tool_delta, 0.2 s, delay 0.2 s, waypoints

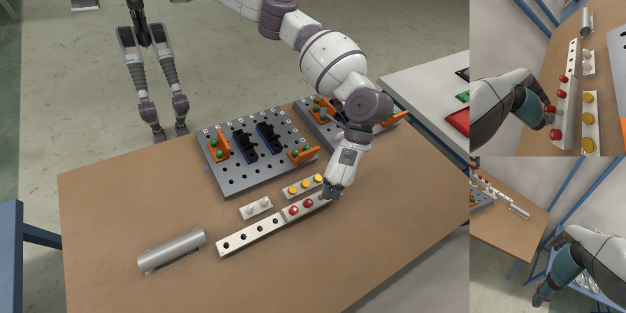R -575 359 439, 0 100 0, 38 0 -92, 119, tips 21 -14 152, 30 130 154, 6 130 155. L 329 557 241, 21 97 -15, 46 4 89, 8, tips 21 -36 153, 24 -75 155, 8 -54 84. Base. Camera 674, 7 85 52, 100 -9 0

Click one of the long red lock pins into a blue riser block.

R501500500500500500500t500500500 L502502456500500500492t502479494i503520493m500500496 B500499500
